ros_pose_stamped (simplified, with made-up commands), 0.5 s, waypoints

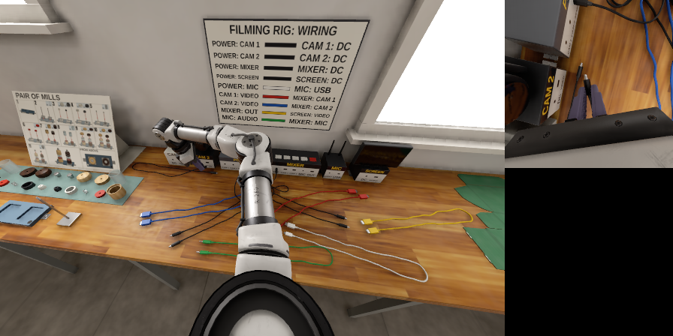R 769 306 931, 15 -32 -93, -91 -42 0, 10. Base. Camera 251 10 1460, 71 8 -70, 12 -99 0
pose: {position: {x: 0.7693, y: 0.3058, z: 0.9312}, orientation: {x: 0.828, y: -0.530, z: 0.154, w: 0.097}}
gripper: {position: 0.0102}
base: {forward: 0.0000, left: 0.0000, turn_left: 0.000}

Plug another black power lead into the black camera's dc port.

pose: {position: {x: 0.7638, y: 0.3351, z: 0.9317}, orientation: {x: 0.946, y: -0.267, z: 0.175, w: 0.050}}
gripper: {position: 0.0000}
base: {forward: -0.0001, left: 0.0000, turn_left: 0.000}
